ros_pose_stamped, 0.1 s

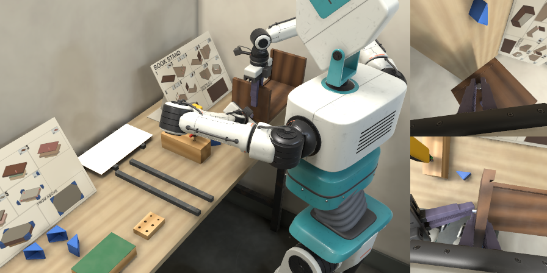R 478 -116 1002, 0 -1 -100, 25 -97 1, 16. L 484 -83 955, 48 -76 -44, 83 22 51, 13. Base. Camera -538 1021 1947, 61 -53 -59, -65 -76 0
right_pose: {position: {x: 0.4783, y: -0.1156, z: 1.0021}, orientation: {x: 0.992, y: 0.126, z: 0.002, w: 0.007}}
right_gripper: {position: 0.0158}
left_pose: {position: {x: 0.4839, y: -0.0834, z: 0.9554}, orientation: {x: 0.614, y: 0.588, z: -0.107, w: 0.516}}
left_gripper: {position: 0.0125}
base: {forward: 0.0000, left: 0.0000, turn_left: 0.000}

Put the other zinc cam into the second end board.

right_pose: {position: {x: 0.4770, y: -0.1125, z: 1.0063}, orientation: {x: 0.992, y: 0.128, z: 0.007, w: 0.020}}
right_gripper: {position: 0.0000}
left_pose: {position: {x: 0.4831, y: -0.0820, z: 0.9564}, orientation: {x: 0.613, y: 0.587, z: -0.107, w: 0.518}}
left_gripper: {position: 0.0005}
base: {forward: 0.0001, left: 0.0000, turn_left: 0.000}
